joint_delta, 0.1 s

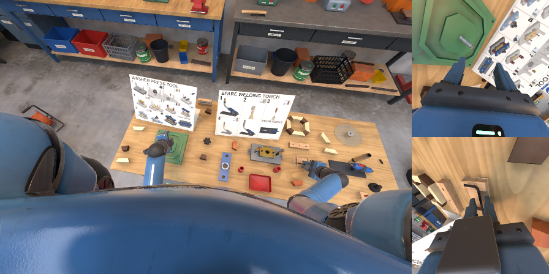R joints 56 14 59 34 -64 19, 436 -535 26, 54 11 -84, -84 0 -54, 20. L joints 11 -24 116 0 -52 -80, 421 282 137, 63 12 -77, 71 31 63, 65. Torso joints 838. Base. Camera 91 11 923, 43 7 -90, 17 -99 0

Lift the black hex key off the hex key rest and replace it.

R502497508498494502501 L499500500499500501500 B500500500
